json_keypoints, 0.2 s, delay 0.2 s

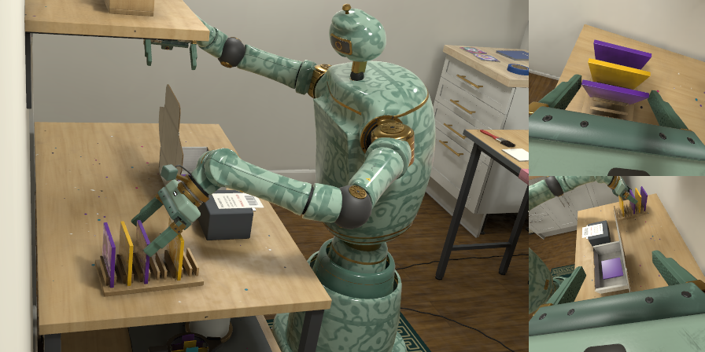R 615 -123 313, 1 82 -58, 100 2 6, 110. L 735 412 102, 71 9 -70, 11 -99 -1, 110. Base. Camera 907 1595 828, -30 -85 -43, -95 27 13
{"right": {"points": [613.4, -221.1, 381.9, 550.0, -124.8, 309.0, 679.7, -121.6, 316.1]}, "left": {"points": [650.3, 401.1, 185.6, 742.3, 347.0, 100.6, 728.2, 476.2, 102.5]}, "base": [0.0, 0.0, 0.000]}

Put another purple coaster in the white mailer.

{"right": {"points": [613.5, -221.4, 381.8, 550.0, -125.1, 308.9, 679.8, -121.8, 316.0]}, "left": {"points": [650.0, 400.8, 181.1, 742.1, 346.7, 96.1, 727.9, 476.0, 98.0]}}
